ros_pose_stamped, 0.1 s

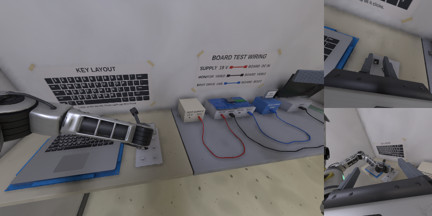R 228 -251 383, 62 79 -7, 78 -62 -11, 110. L 525 30 43, 77 7 -63, 10 -100 0, 30. Base. Camera 127 -13 439, 81 -12 -57, -15 -99 0
right_pose: {position: {x: 0.2282, y: -0.2511, z: 0.3826}, orientation: {x: -0.675, y: -0.282, z: -0.595, w: 0.333}}
right_gripper: {position: 0.1100}
left_pose: {position: {x: 0.5246, y: 0.0297, z: 0.0434}, orientation: {x: -0.901, y: -0.044, z: -0.431, w: 0.020}}
left_gripper: {position: 0.0300}
base: {forward: 0.0000, left: 0.0000, turn_left: 0.000}

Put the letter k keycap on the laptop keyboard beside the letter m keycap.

right_pose: {position: {x: 0.2282, y: -0.2511, z: 0.3825}, orientation: {x: -0.675, y: -0.282, z: -0.595, w: 0.333}}
left_pose: {position: {x: 0.5246, y: 0.0297, z: 0.0394}, orientation: {x: -0.901, y: -0.044, z: -0.430, w: 0.020}}
